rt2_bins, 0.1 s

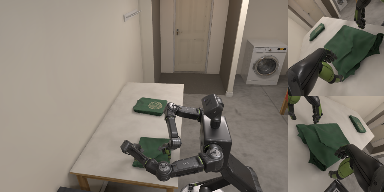R 341 78 106, -3 5 -100, 52 -85 -6, 59, tips 15 10 125, 21 84 126, 4 83 126, -12 85 121, -28 86 109. L 554 101 100, -2 -2 -100, 21 98 -3, 60, tips 15 -10 125, 21 -84 125, 4 -85 125, -12 -85 122, -27 -87 109. Base. Camera 245 1114 1201, 19 -85 -49, -98 -19 -6

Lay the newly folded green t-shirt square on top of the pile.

0 128 128 128 128 128 128 98 128 128 128 128 128 128 128 128 128 128 128 128 128 128 128 131 125 128 128 127 131 96 128 128 128 128 128 128 128 128 128 128 128 128 128 128 128 128 128 128
